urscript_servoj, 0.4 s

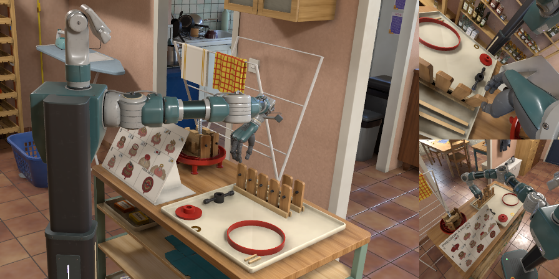R joints 95 79 -109 60 116 -110 -148, 353 -558 152, 0 0 -100, -64 77 0, 28, tips 15 26 124, 23 68 126, 6 68 125, -10 40 66, -22 39 60. Torso joints 751. Base. Camera -1501 -371 903, 94 -3 -35, -1 -100 5
servoj([1.6508, 1.3834, -1.8957, 1.0434, 2.0330, -1.9249, -2.5894])
rq_move(181)
set_thumb([0.015, 0.026, 0.124])
set_index([0.023, 0.068, 0.126])
set_middle([0.006, 0.068, 0.125])
set_ring([-0.010, 0.040, 0.066])
set_little([-0.022, 0.039, 0.060])
set_torso([0.751])
set_base([0.000, 0.000, 0.0000])

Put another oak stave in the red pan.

servoj([1.5998, 1.3666, -1.9032, 1.0180, 2.0491, -1.8820, -2.6199])
rq_move(223)
set_thumb([0.015, 0.032, 0.124])
set_index([0.023, 0.058, 0.126])
set_middle([0.006, 0.059, 0.125])
set_ring([-0.010, 0.041, 0.065])
set_little([-0.021, 0.039, 0.059])
set_base([0.000, 0.000, -0.0004])
